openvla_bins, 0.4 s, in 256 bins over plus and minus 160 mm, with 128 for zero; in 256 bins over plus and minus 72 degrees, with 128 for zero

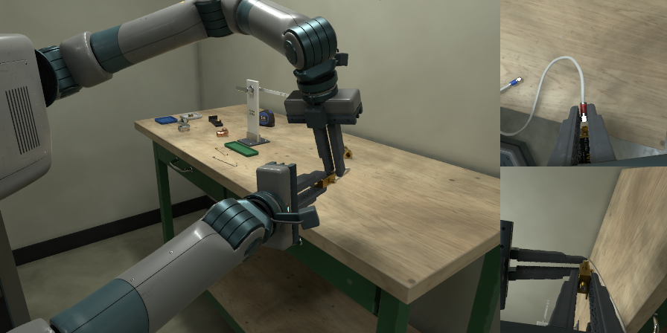R 127 29 711, 59 -22 78, 6 97 23, 16. L 170 4 765, 28 79 54, 83 8 -55, 12. Camera 417, -2 -93 -36

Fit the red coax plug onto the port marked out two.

128 128 128 128 128 128 1 125 129 125 128 128 128 0
